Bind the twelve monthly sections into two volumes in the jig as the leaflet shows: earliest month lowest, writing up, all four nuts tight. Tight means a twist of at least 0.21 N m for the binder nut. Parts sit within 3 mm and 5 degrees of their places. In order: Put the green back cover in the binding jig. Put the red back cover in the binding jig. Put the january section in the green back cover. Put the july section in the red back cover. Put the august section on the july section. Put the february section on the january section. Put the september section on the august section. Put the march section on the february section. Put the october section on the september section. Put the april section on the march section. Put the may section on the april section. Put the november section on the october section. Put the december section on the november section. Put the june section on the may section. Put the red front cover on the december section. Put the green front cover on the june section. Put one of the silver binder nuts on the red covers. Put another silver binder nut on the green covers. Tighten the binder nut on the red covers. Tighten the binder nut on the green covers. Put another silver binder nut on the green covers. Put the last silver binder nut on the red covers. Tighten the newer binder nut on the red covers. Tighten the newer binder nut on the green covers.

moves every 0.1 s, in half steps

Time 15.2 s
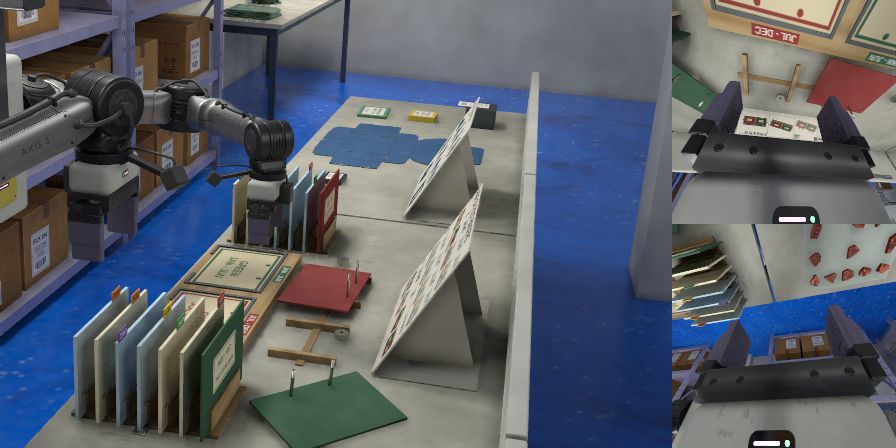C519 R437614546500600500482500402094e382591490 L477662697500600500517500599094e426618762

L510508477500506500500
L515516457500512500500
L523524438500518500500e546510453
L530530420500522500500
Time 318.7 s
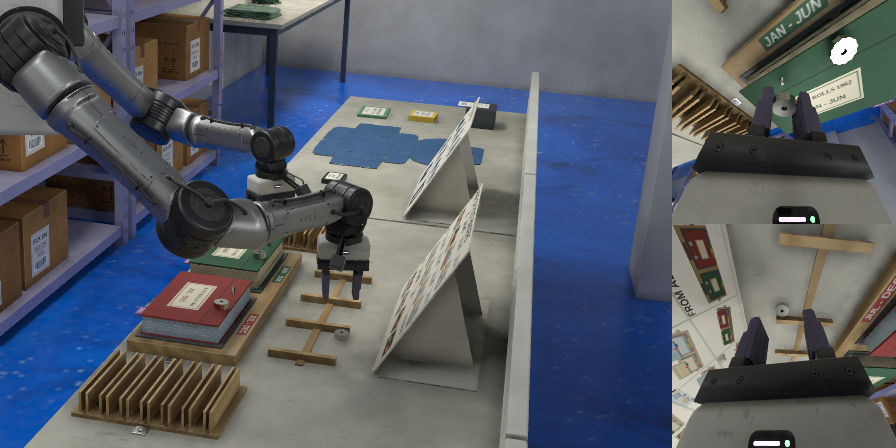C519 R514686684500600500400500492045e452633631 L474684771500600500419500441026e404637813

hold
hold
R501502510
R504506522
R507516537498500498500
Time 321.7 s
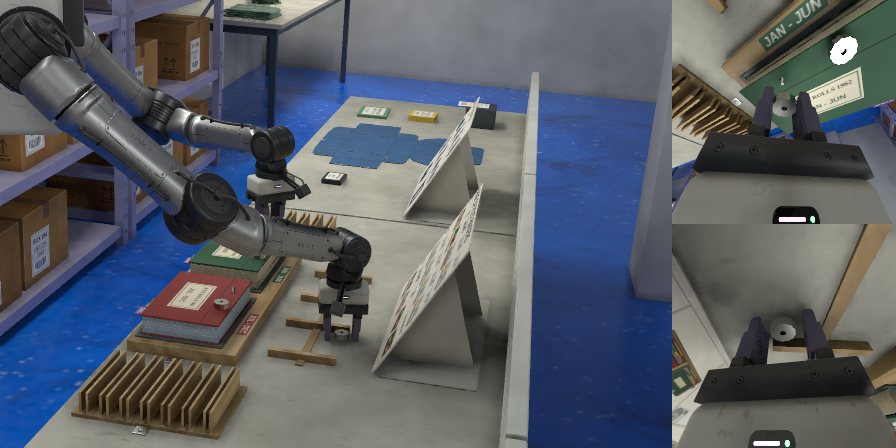C519 R516713695500600500400500493039e452637654 L474684771500600500419500441026e404637813

R500500500500500500461
R496500500
hold
hold
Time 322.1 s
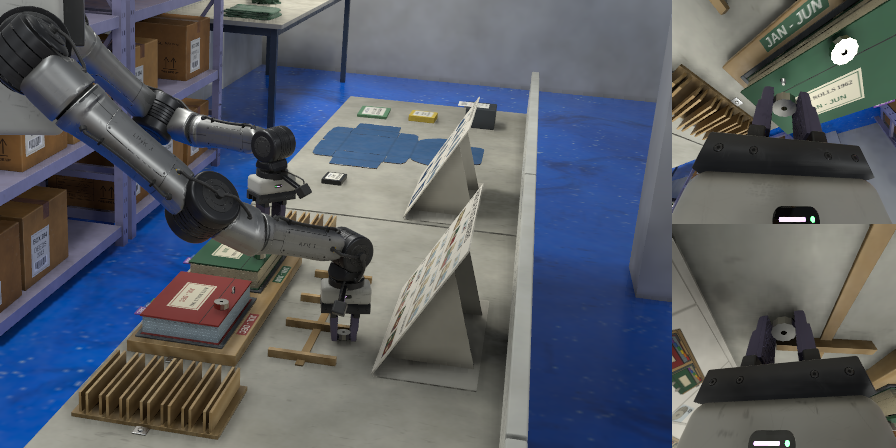C519 R517713696501600500400501493026e452636655 L474684771500600500419500441026e404637813

L498500500
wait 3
R492494501
R490484501
R481470507502494502500
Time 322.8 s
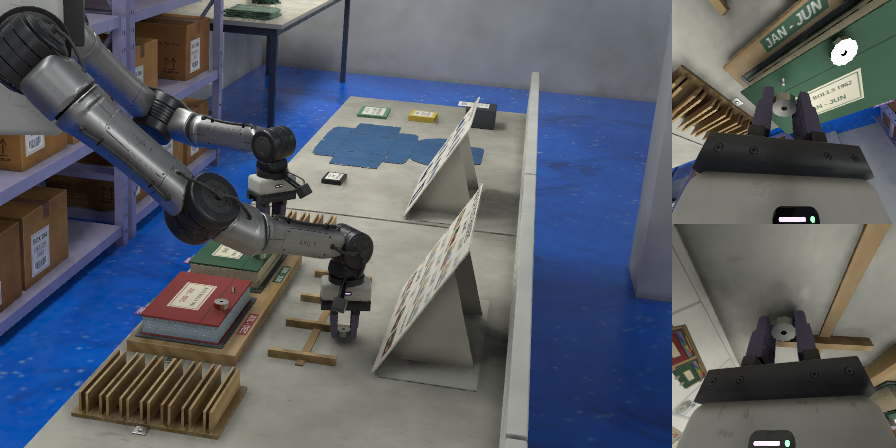C519 R516710695501600499400501493026e452637653 L474684771500600500419500441026e404637813

R467460514502490502500e493508453
R454450523502482500500
R440448524500474500500
R420452526500468502500
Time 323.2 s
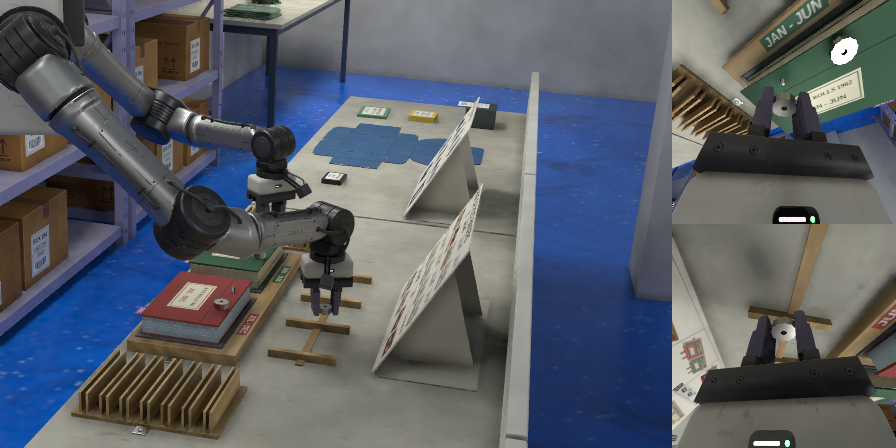C519 R505700700501600501403501477026e449639642 L474684771500600500419500441026e404637813

R408454527500464502500
R400456523500462502500e481510454
R399458514500462502500e483506455
R397460510498462502500e483506461
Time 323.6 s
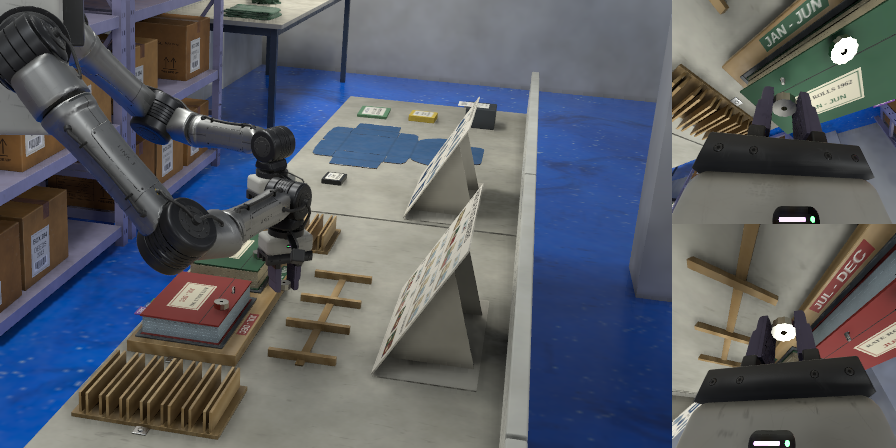C519 R486692703500600501411501455026e445642632 L474684771500600500419500441026e404637813

R397462510498464502500e482508469
R405468509500466500500e484506475
R419476506500472500500e487504481
R442484504500480502500
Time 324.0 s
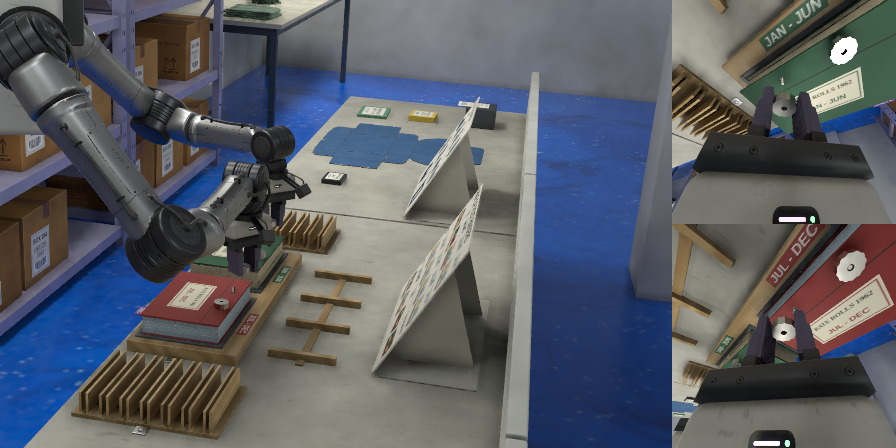C519 R464685705501600500426501433026e442643626 L474684771500600500419500441026e404637813

R464490503500482502500
R484494503500464502500
R496498500500438500500
R500500498500414500500
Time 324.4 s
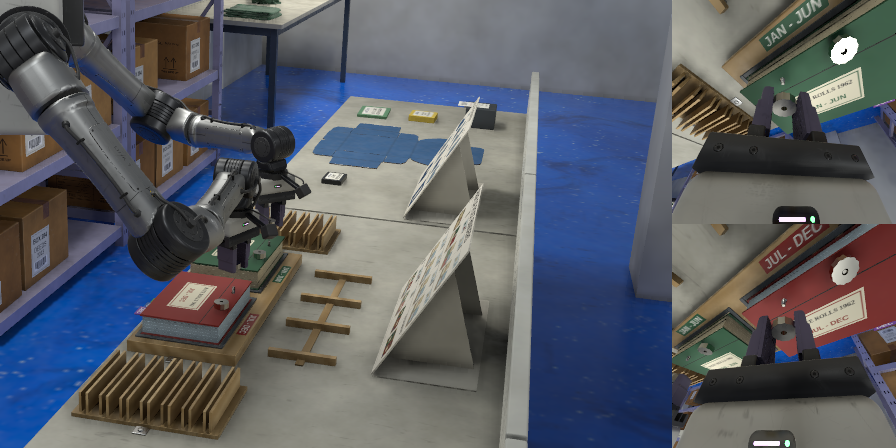C519 R461684705500600500453500412026e443641625 L474684771500600500419500441026e404637813

R500500498500400500500
R500500498500396500500e535460491
R500498498500394500500
R502498498500394500500
